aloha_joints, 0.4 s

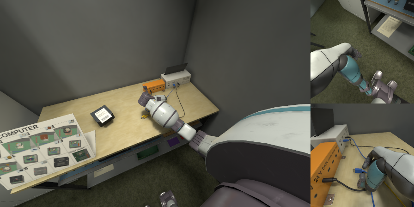R joints 32 21 -20 95 -24 -105 136, 685 -398 799, 51 -24 -83, -44 -90 0, 10, tips 25 37 133, 26 80 135, 9 54 92. L joints -36 14 -1 132 -1 -75 77, 138 238 651, -18 -44 -88, -40 -79 47, 119, tips 21 14 152, 30 -130 154, 6 -130 154. Torso joints 525. Base. Head -31 49. Camera 148 -40 1496, 56 -33 -75, -51 -86 0
[-0.628, 0.246, -0.026, 2.297, -0.011, -1.301, 1.344, 1.00, 0.021, 0.014, 0.152, 0.030, -0.130, 0.154, 0.006, -0.130, 0.154, 0.557, 0.370, -0.349, 1.653, -0.426, -1.838, 2.376, 0.08, 0.025, 0.037, 0.133, 0.026, 0.080, 0.135, 0.009, 0.054, 0.092, 0.525, 0.000, 0.000, 0.000, -0.535, 0.856]

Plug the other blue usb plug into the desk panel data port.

[-0.628, 0.246, -0.026, 2.298, -0.012, -1.301, 1.344, 1.00, 0.021, 0.013, 0.152, 0.030, -0.130, 0.154, 0.006, -0.130, 0.154, 0.568, 0.378, -0.380, 1.637, -0.467, -1.871, 2.355, 0.03, 0.025, 0.042, 0.131, 0.027, 0.074, 0.133, 0.009, 0.053, 0.089, 0.525, 0.000, 0.000, 0.000, -0.535, 0.856]
